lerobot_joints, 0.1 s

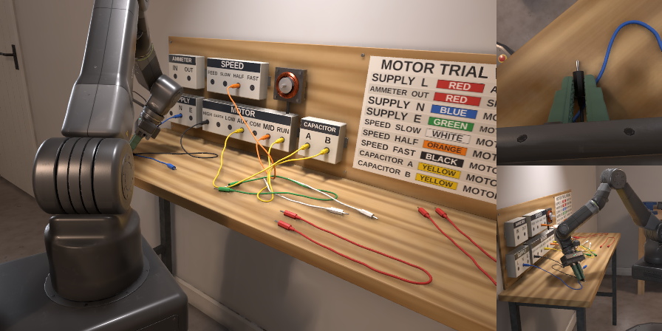R joints -61 52 68 36 71 -117, 269 518 838, -54 18 -82, 31 95 1, 11. Torso joints 396. Base. Camera -32 -545 1187, 55 76 -34, 82 -57 5
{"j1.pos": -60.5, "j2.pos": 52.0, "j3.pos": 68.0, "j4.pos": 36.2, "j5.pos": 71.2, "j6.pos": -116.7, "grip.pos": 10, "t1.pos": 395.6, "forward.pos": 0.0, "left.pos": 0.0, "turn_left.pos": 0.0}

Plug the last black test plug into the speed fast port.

{"j1.pos": -60.7, "j2.pos": 52.2, "j3.pos": 68.0, "j4.pos": 36.0, "j5.pos": 71.3, "j6.pos": -116.5, "grip.pos": 0, "t1.pos": 395.4, "forward.pos": -0.1, "left.pos": 0.0, "turn_left.pos": 0.0}
